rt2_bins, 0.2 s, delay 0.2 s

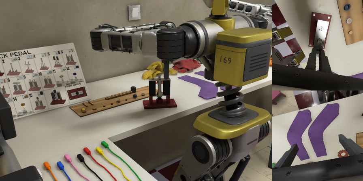R 299 -291 1052, 0 0 -100, 0 100 0, 110. L 291 29 963, -1 0 -100, 82 -57 -1, 9. Base. Camera -619 805 1347, 78 -52 -36, -57 -82 -3

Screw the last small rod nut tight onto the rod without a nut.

0 128 128 128 128 128 128 0 128 128 128 127 127 38 255 128 128 128
